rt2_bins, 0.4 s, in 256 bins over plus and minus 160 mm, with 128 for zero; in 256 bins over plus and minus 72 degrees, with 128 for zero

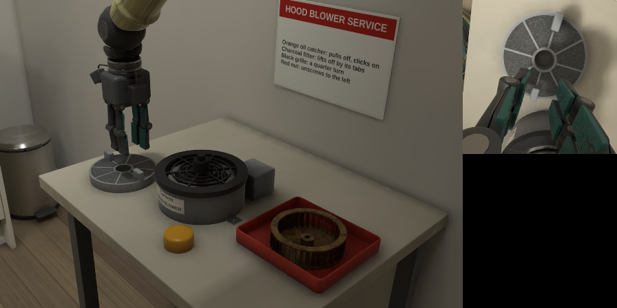R 699 -7 96, 0 0 -100, 97 -26 0, 36. Camera 3 -684 532, 76 47 -44, 54 -84 2

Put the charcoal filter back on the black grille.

0 123 113 113 128 128 128 173
